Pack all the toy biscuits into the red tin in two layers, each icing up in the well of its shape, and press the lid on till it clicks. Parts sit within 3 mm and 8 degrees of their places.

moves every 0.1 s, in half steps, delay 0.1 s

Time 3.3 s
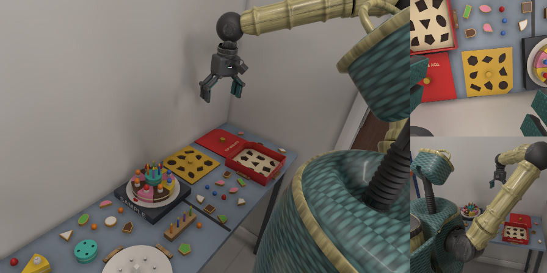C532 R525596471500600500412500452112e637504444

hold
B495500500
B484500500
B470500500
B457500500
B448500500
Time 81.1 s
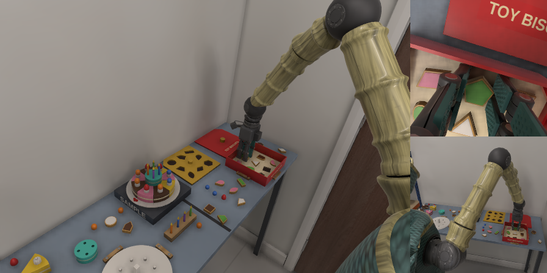C532 R562670494500600501560499580030e590517426

hold
R498500500500500500510
hold
hold
hold
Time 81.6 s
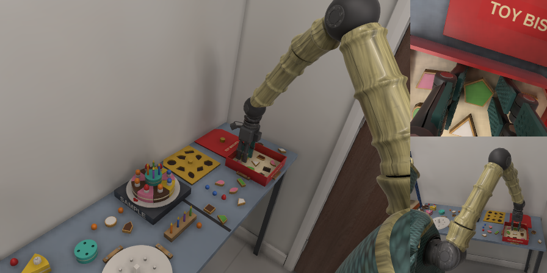C532 R562671494500600500560500580041e590517427

hold
hold
R502486500
R502470500
R500450498e515472477
R498440496e519468471
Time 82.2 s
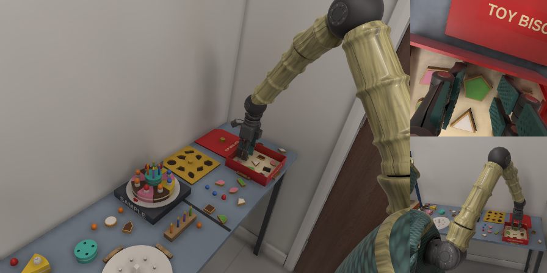C532 R562667494500600500560500580041e591515425

R497450488500494500500
R495470476500486500500
R492488456500474500500
R491498433500464500500
R486498411500458500500
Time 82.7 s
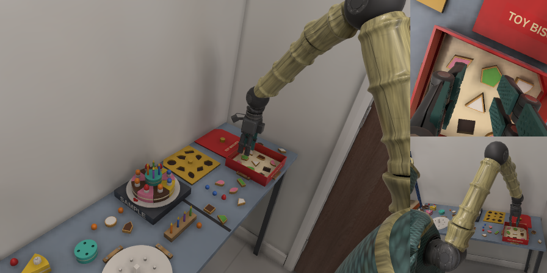C532 R561658487500600501548500588041e596508418

R483498395500456500500e516470465
R483498389498456500500e516470463
R483500389498456500500e510472462
R483500391500456500500e508476462
R481502389498456500500e506478464
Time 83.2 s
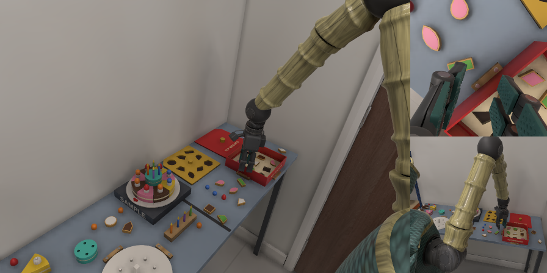C532 R557658459500600501508499600041e599500408

R483510391498456500500e497486470
R485520401498458500500e489492479
R486530417498460500500e482502495
R489534437498466500500e478510507
R494530462498478500500e482510509
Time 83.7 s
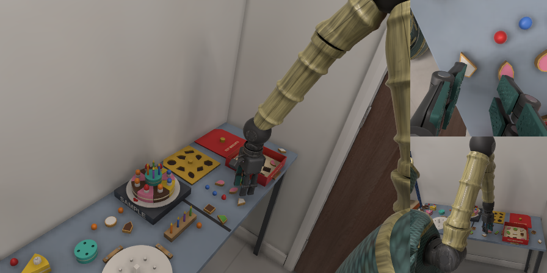C532 R553663433500600501468499595041e596497400

R497518480498488500500e490508510
R498508492
hold
hold
hold
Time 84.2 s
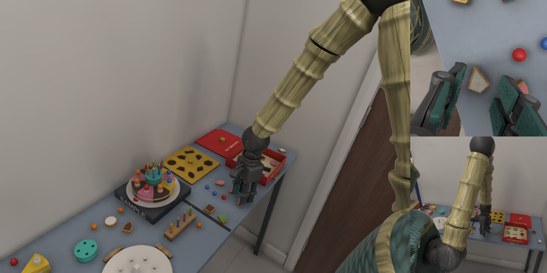C532 R552666429500600500461500592041e592498401

R500508498
R500518498
R500522500
R500518500
R500512500
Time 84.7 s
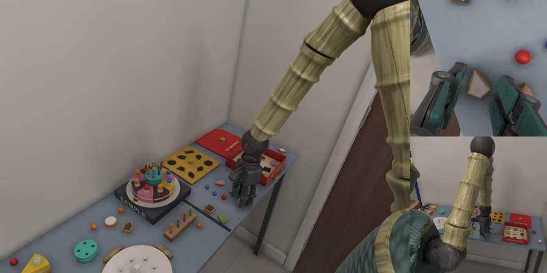C532 R552670428500600500461500592041e590500403

R500506500
hold
hold
R500500500502500500460
hold
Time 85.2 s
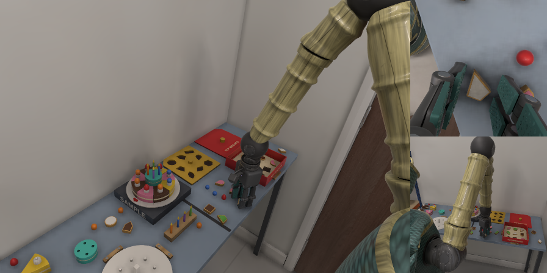C532 R552671429500600500461500592041e588501404

R500500498
hold
hold
hold
R502486502500498500500
R506470508500496500500
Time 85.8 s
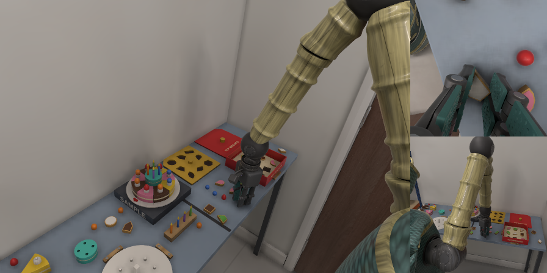C532 R552671428500600501461499592022e587501403

R515446523498492500500
R526430541498486500500e600472503
R541426566500480500500e622476512
R554430585500476500500e623486520
R560452593500474500500e609502533
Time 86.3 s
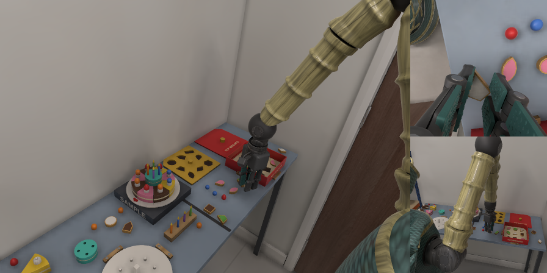C532 R558657438499600500451500587022e608495403

R559480595500474498500e588518546
R556512591502476498500e561532555
R550534583502476498500e541538560
R539552562502480498500
R528562541502486500500
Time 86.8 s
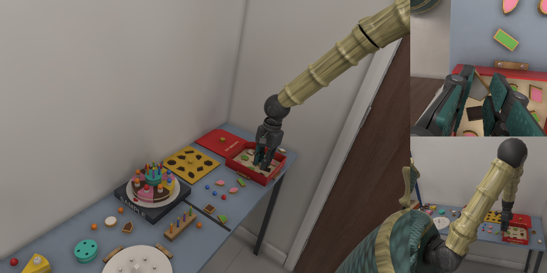C532 R573654462499600499432500573022e632501417

R513550521502492500500
R504532506
R498512500
R498504498
hold
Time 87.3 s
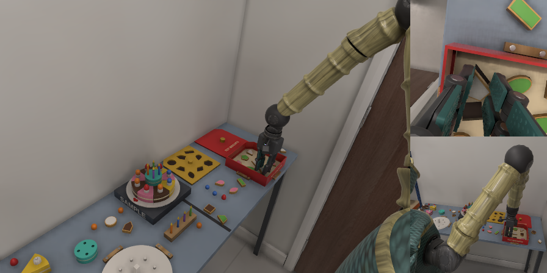C532 R577665468499600500427500568022e629507425

hold
R498508500
R498518500500502500500
R500520500e489510513
R500518500e493510512
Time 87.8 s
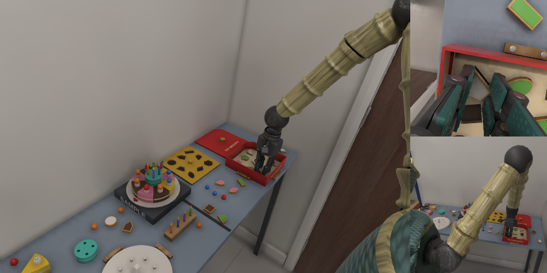C532 R577667468499600500427500569022e627508426

R500512498e494508508
R500510498e494506504
R500506498e494504504
R500504500e496502504
R500502500e498502502
